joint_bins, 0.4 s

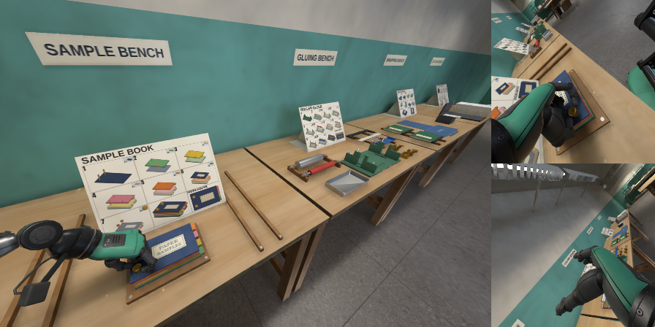R joints 45 78 66 144 81 -104 123, 202 -319 1459, 90 44 8, 41 -89 20, 96, tips 15 -12 123, 21 106 124, 4 106 125, -13 107 122, -28 104 102. L joints 81 84 -95 118 108 -44 -50, 390 244 867, 1 -1 -100, -35 94 -1, 5, tips 5 -33 107, 30 -61 108, 6 -45 69, -10 -41 62, -21 -40 56. Torso joints 261. Base. Camera 139 -9 1337, 85 -9 -53, -10 -100 1

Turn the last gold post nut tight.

128 128 128 128 128 128 128 255 128 128 128 128 128 128 128 128 128 128 128 128 128 128 128 128 128 128 128 128 128 128 28 138 129 128 119 127 128 128 128 128 128 128 128 128 128 128 128 128 128 128
